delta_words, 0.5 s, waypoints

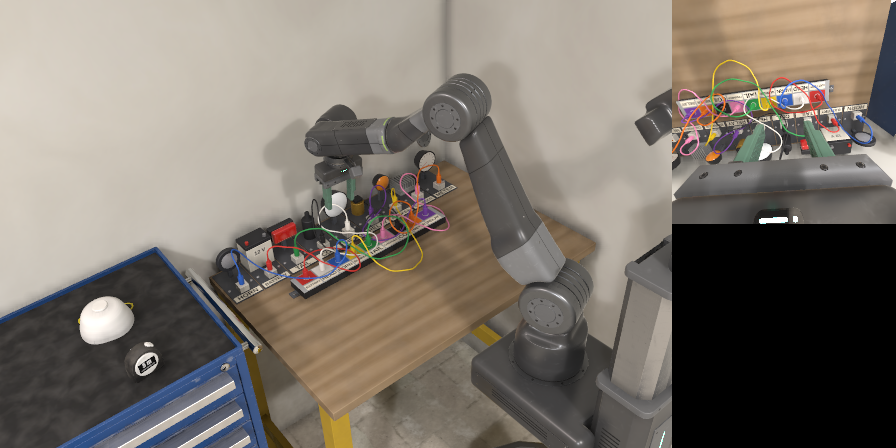R -82 956 1397, -7 99 10, -84 0 -54, 55. Base. Camera 1205, -6 59 80, 100 9 0

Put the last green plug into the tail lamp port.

R right 39 up 13 away 4 tipnear 5 ccw 3 tipright 4 open 55 B500500500
